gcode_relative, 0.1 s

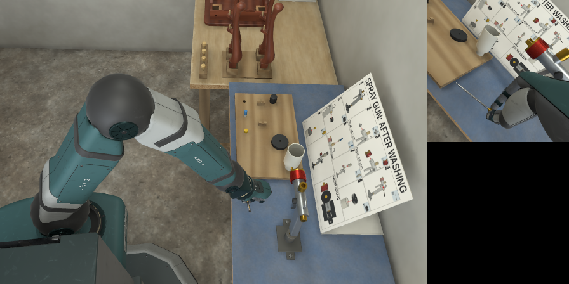R 141 -442 896, 5 16 -99, 4 -99 -16, 0, tips 16 36 124, 16 54 126, 6 44 66. Base. Camera -259 -271 1831, 55 -8 -83, -11 -99 2

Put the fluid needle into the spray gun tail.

M100 (base) -16.6 0.0 -0.1
